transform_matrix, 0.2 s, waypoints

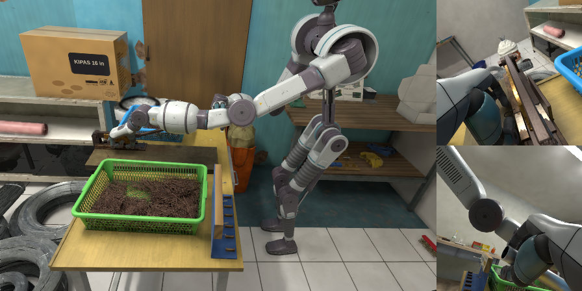R 508 124 202, -3 87 -49, 24 48 84, 25, tips 21 36 153, 30 80 154, 6 81 154. L 992 139 48, 2 -15 -99, -100 -4 -2, 12, tips 24 -35 133, 26 -80 136, 9 -54 91. Base. Camera 634 1310 816, -8 -85 -53, -100 5 8
right matrix: -0.970 0.242 -0.027 0.508 0.095 0.480 0.872 0.124 0.224 0.843 -0.488 0.202; gripper: 0.025; thumb: 0.021 0.036 0.153; index: 0.030 0.080 0.154; middle: 0.006 0.081 0.154
left matrix: 0.036 -0.999 0.023 0.992 -0.988 -0.039 -0.147 0.139 0.148 -0.017 -0.989 0.048; gripper: 0.012; thumb: 0.024 -0.035 0.133; index: 0.026 -0.080 0.136; middle: 0.009 -0.054 0.091
base: 0.000 0.000 0.000

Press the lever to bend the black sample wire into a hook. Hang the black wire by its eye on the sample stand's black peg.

right matrix: -0.979 0.202 -0.004 0.503 0.098 0.490 0.867 0.125 0.176 0.848 -0.499 0.174; gripper: 0.020; thumb: 0.021 0.040 0.152
left matrix: 0.035 -0.999 0.030 0.992 -0.989 -0.039 -0.143 0.140 0.144 -0.025 -0.989 0.048; thumb: 0.024 -0.036 0.133; middle: 0.009 -0.054 0.092
